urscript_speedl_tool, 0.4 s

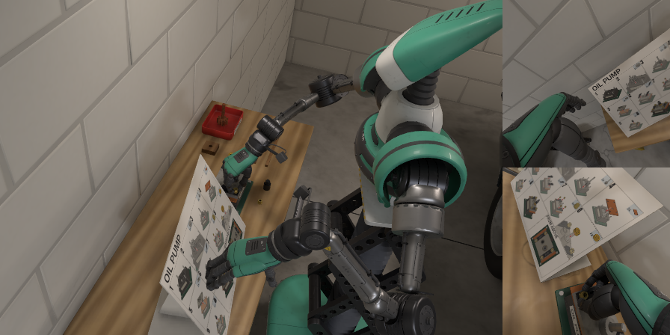R 64 1046 1056, 0 100 -1, -87 0 -49, 4, tips 14 33 124, 16 60 124, 7 44 68, -9 41 61, -21 40 55. L 68 790 554, 0 100 0, 100 0 -9, 96, tips 15 12 123, 21 -106 124, 4 -106 125, -13 -107 122, -28 -104 102. Base. Camera 1132, 7 67 74, 99 -11 0

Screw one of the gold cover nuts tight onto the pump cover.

speedl(in_tool([-0.003, -0.001, 0.000, 0.01, -0.03, -0.46]), a=5) # right
rq_move(244) # right
set_thumb([0.000, 0.000, 0.000]) # right
set_index([0.000, 0.000, 0.000]) # right
set_middle([0.000, 0.000, 0.000]) # right
set_ring([0.000, 0.000, 0.000]) # right
set_little([0.000, 0.000, 0.000]) # right
speedl(in_tool([0.000, 0.000, 0.000, 0.00, 0.00, 0.00]), a=5) # left
rq_move(0) # left
set_thumb([0.000, 0.000, 0.000]) # left
set_index([0.000, 0.000, 0.000]) # left
set_middle([0.000, 0.000, 0.000]) # left
set_ring([0.000, 0.000, 0.000]) # left
set_little([0.000, 0.000, 0.000]) # left
set_base([0.000, 0.000, 0.000])
